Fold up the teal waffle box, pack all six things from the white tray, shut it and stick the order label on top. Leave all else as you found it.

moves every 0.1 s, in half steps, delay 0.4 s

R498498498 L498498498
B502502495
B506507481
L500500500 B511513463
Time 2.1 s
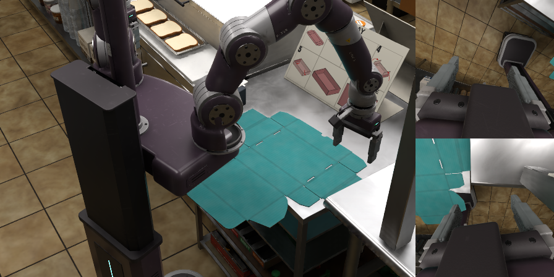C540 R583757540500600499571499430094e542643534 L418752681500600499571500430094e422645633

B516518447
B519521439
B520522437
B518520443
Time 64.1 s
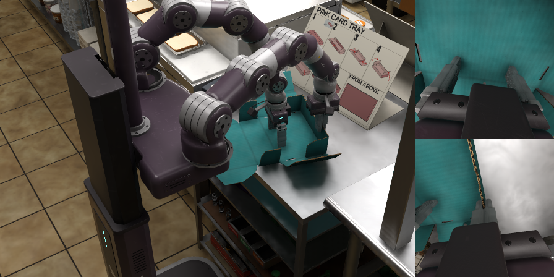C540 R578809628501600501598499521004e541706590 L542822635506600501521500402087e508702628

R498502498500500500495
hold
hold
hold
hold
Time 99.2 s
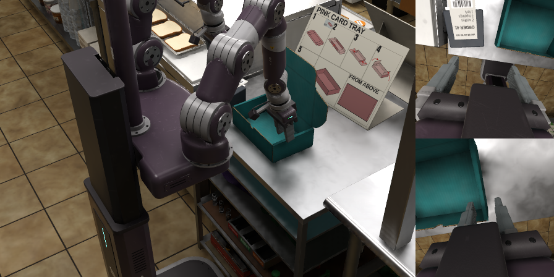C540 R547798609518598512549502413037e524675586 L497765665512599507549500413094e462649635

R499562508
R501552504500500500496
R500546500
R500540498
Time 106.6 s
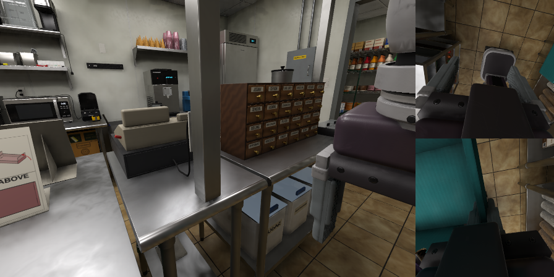C517 R607565179517598513557501418013e573445160 L539537275511599508557501418094e506421243

B501500500
B505500500
B510500500
B516501500
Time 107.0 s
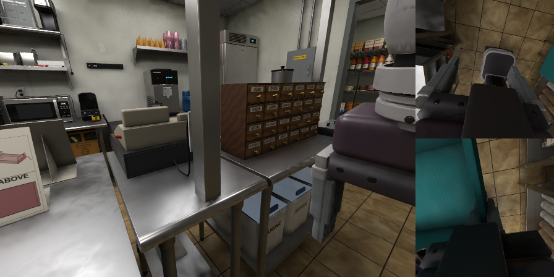C517 R607565180517598512557500418013e573445160 L539537275511599508557500418094e506421243

R502500502 B522501500
B528501500
B533501499
B538502499
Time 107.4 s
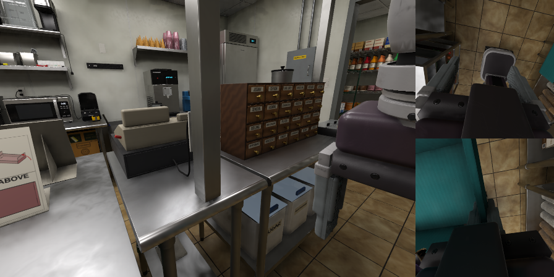C517 R610565181517598513557500418013e576445163 L541536277511599508557500418094e509421245

B543502500
B548502500
B552502500
B556503499
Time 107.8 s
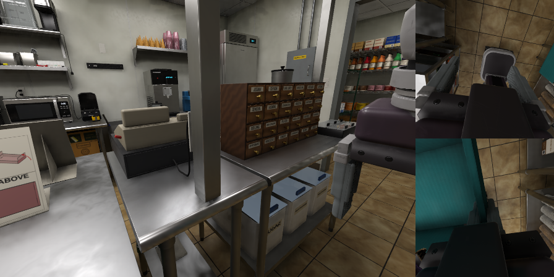C517 R619565188517598512557500418013e584445168 L551537284511599508557500418094e517421250

B560503499
B563503500
B566502500
B569503499
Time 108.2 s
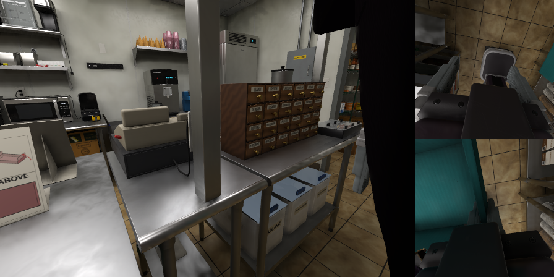C517 R636565201517598512557500418013e599445180 L567537296511599508557500418094e532421262

B571503499
B572503500
B573503500
B574503499
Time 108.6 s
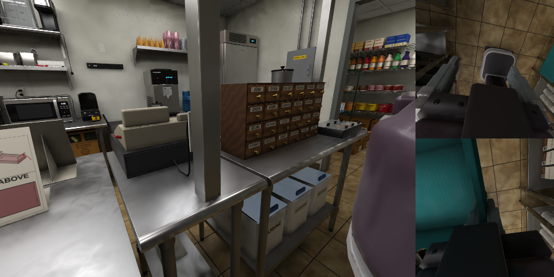C517 R660565219517598512557500418013e626445200 L592537315511599508556500417094e559421283

B575503499
B575503499
B574503500
B572503500
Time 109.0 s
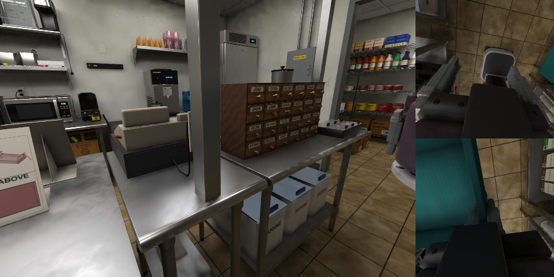C517 R682565235517598512557500418013e645445214 L614537331511599508556500417094e578421297

B570503499
B569503499
B566503500
B563503500
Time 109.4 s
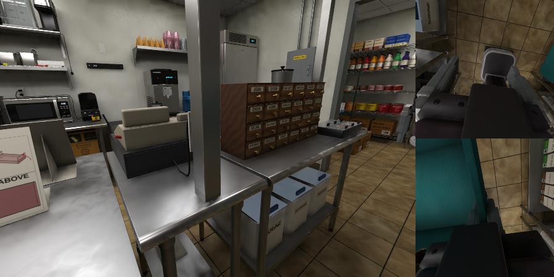C517 R708565254517598512557500418013e670445233 L640537350511599508556500417094e603421315

B560503499
B556502499
B552502500
B548502500
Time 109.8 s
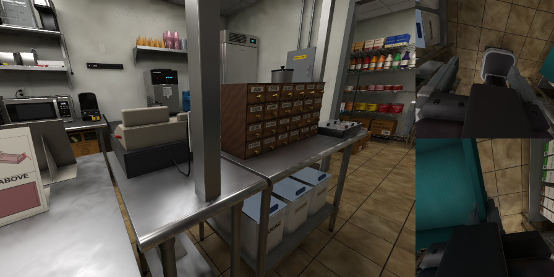C517 R733565273517598512556500417013e698445254 L665537369511599508556500417094e632421337

B543502500
B538502500
B533501500
B528501499
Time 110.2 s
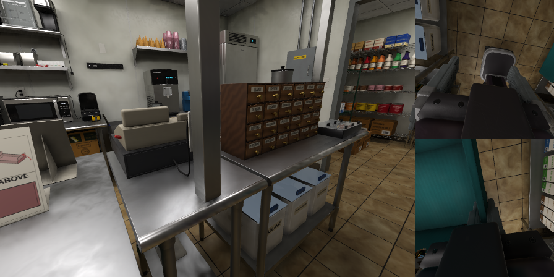C517 R751565286517598512556500417013e716445267 L683537382511599508556500417094e650421350

B522501499
B516501500
B510500500
hold
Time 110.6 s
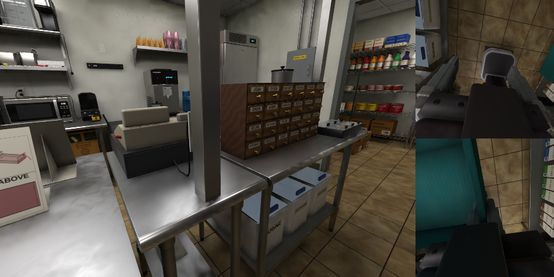C517 R763565295517598512556500417013e728445276 L695537391511599508556500417094e662421359

B503500500
B507501500
B513501500
B518501500
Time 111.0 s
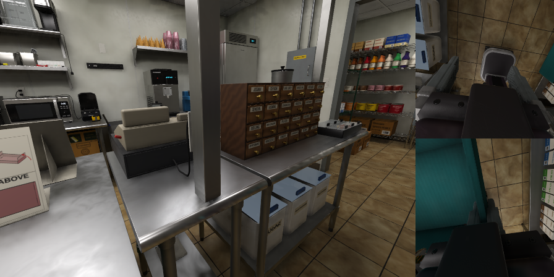C517 R767565297517598512556500417013e732445278 L699537394511599508556500417094e666421361

B524501500
B530501500
B535501500
B540502500
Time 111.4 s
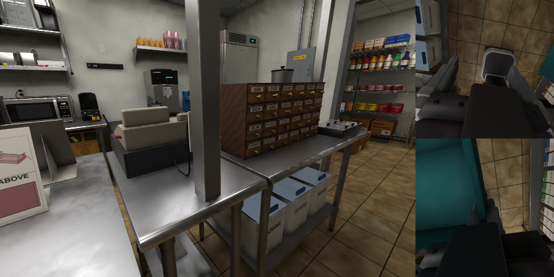C517 R770565300518598512556500417013e736445281 L702536396511599508556500417094e670421365

B545502499
B549502499
B553502500
B557502500
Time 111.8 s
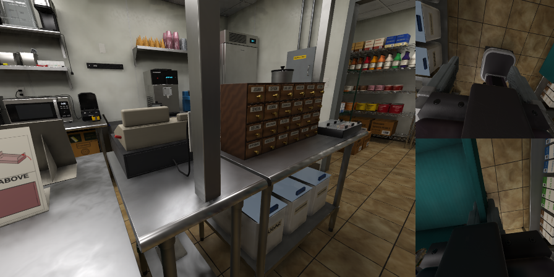C517 R780565307517598512556500417013e744445287 L712537403511599508556500417094e678421370

B561502499
B564503499
B566503500
B569503500
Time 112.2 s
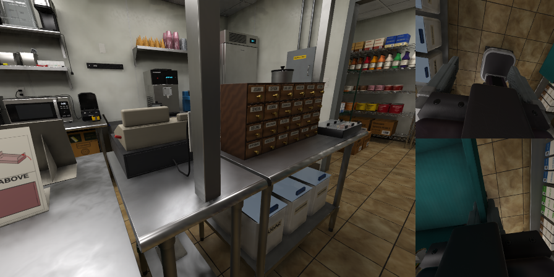C517 R797565320517598512556500417013e760445299 L729537416511599508556500417094e694421382

B571503500
B573503499
B573503499
B574503499
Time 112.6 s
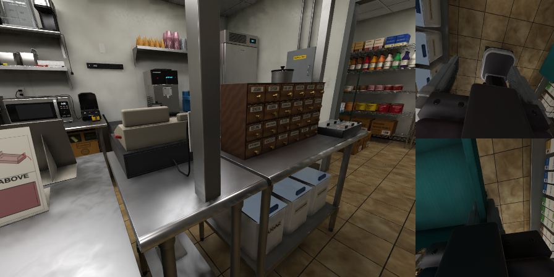C517 R822565338517598512556500417013e788445319 L755537434511599508556500417094e722421403

B574503500
B574503500
B573503499
B572503499
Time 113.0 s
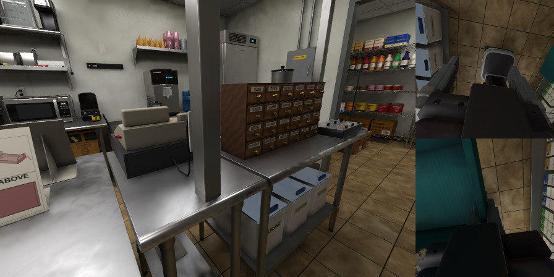C517 R847565356517598512556500417013e812445337 L780537453511599508555500417094e747421421

B570503500
B568503500
B566503499
B563503499
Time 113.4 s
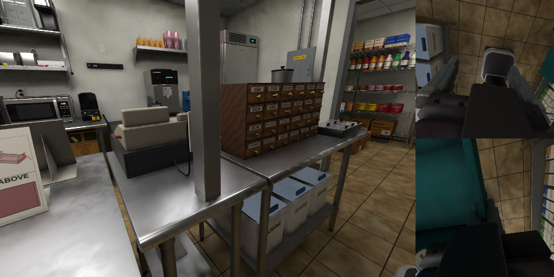C517 R872565374517598512556500417013e838445356 L805537471511599508555500417094e772421439

B560503500
B556502500
B552502499
B547502499
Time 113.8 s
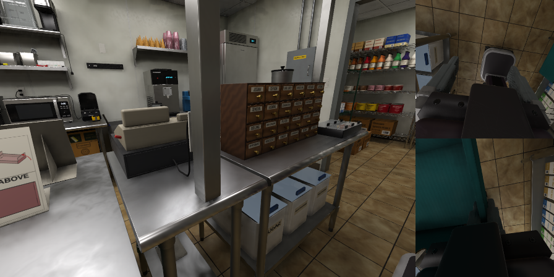C517 R895565391517598512555500417013e860445372 L828537487511599508555500417094e795421456

B543502500
B538502500
B533501500
B528501500
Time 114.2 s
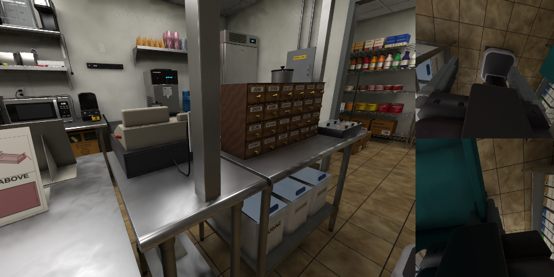C517 R913565404517598512555500417013e878445385 L846537500511599508555500416094e813421469

B523501500
B517501500
B511500500
B506500500
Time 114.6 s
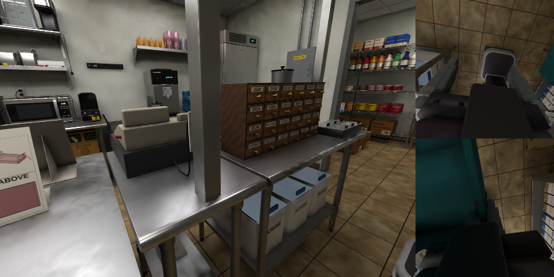C517 R923565411517598512555500417013e887445392 L857537508511599508555500416094e822421475

B504500503
B509500510
B518500519
B528501528
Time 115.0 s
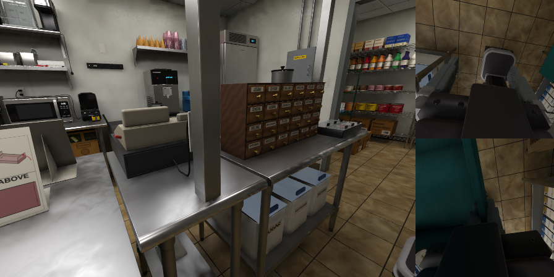C517 R929565415517598512555500417013e894445397 L862537512511599508555500416094e829421480

B537501537
B544502545
B551502552
B557503558
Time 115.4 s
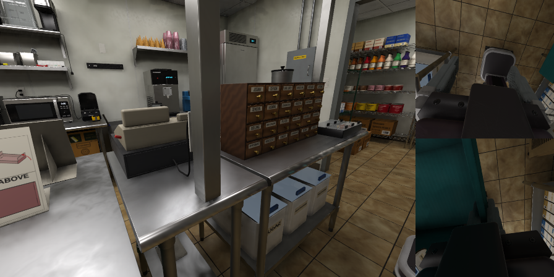C517 R933565424517598513560500420013e900445404 L862536517511599509559500419094e831421485

B562503563
B565504568
B568504570
B569504571
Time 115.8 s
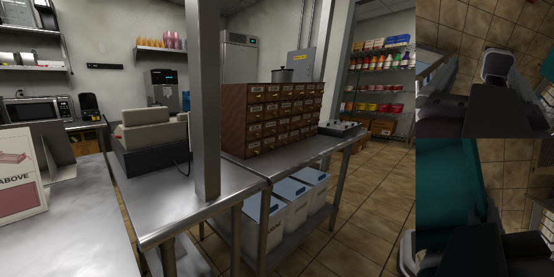C517 R946565449515598515569500428013e913445421 L863537532510599510569500427094e835421494

B569504571
B568505570
B566504568
B562503564
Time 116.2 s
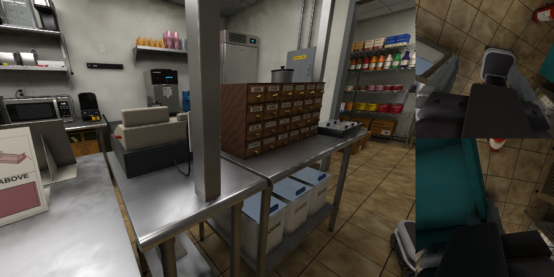C517 R958565491512598518582500443013e930445456 L860537556508599511582500442094e840421512

B558503559
B552503553
B545502546
B536501538
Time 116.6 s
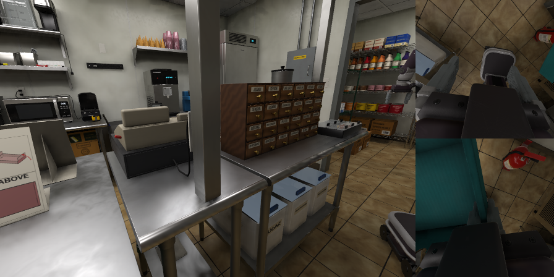C517 R961565535508598519592500461013e941445496 L852537579505599513592500460094e841421532

B528501530
B520500521
B511500511
hold
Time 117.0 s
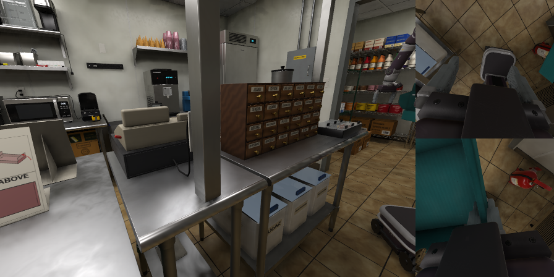C517 R957566570505598520597500476013e944445532 L842537596503599513597500475094e839421550

hold
hold
hold
hold
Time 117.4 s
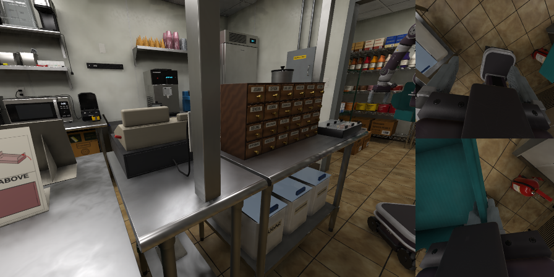C517 R955565578504598521598500480013e943445540 L839537600502599513598500480094e838421553

hold
R500498498 B505500505
B512500513
B521501522
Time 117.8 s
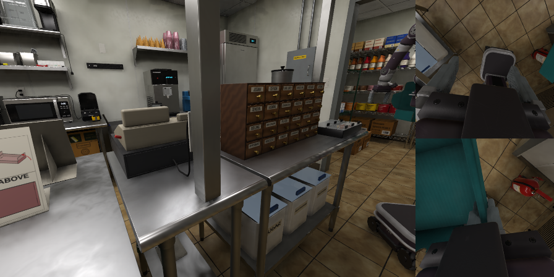C517 R955565578504598521598500480013e943445540 L839537599502599514598500479094e838421554

B530502531
B539503539
B547503547
B553504555
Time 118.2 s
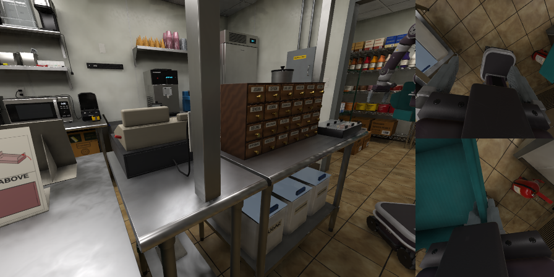C517 R953565584503598521599501483013e943445547 L837536601502599514599500483094e837421557

B558505561
B563505565
B567506568
B569506571
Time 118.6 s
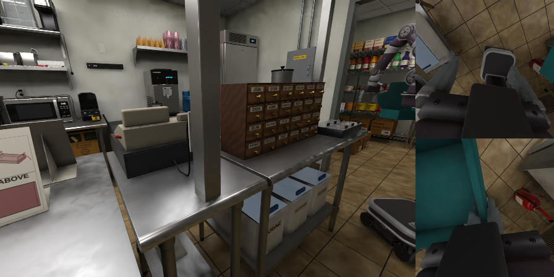C517 R943565612500598521600500497013e938445574 L826537614500599514600500496094e832421569

B570507573
B569507572
B568506570
B566506568
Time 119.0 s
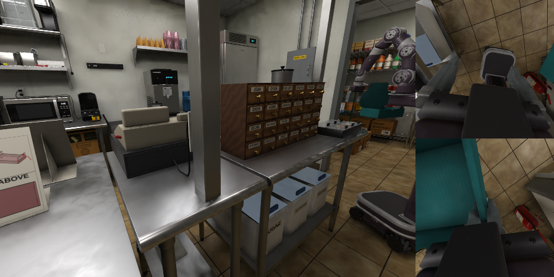C517 R922565650496598521599501516013e924445611 L806537629497599514599500516094e821421586

B562505565
B557505559
B552504553
B545503546
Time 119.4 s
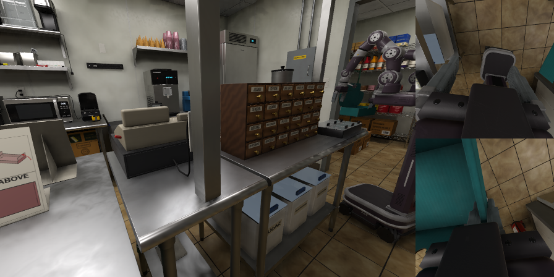C517 R896565681492598520594500534013e908445638 L786537639495599513594500534094e810421597

B537502538
B528502530
B520501521
B511500511
